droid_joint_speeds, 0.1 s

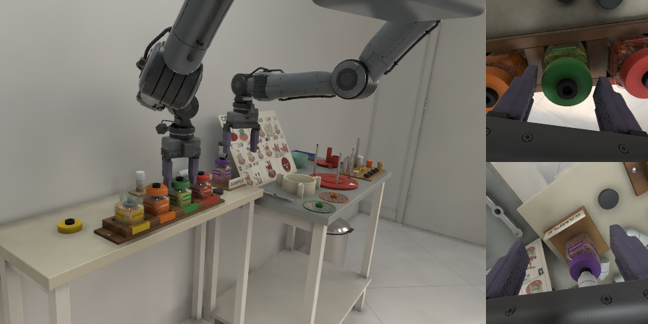R joints 30 -9 -15 57 0 -88 18, 574 -75 963, 0 0 -100, 0 100 0, 94. L joints 24 15 -25 68 -78 -67 -79, 469 180 910, 1 -1 -100, 10 -100 1, 66. Torso joints 646. Base. Camera -434 572 1220, 81 -53 -24, -53 -84 7

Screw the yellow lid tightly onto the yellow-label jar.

[0.00, 0.00, 0.00, 0.00, 0.00, 0.00, 0.00, 0.00, 0.01, -0.01, 0.03, 0.02, -0.10, -0.03, 0.07, 0.30, 0.000, 0.000, 0.000, 0.00]
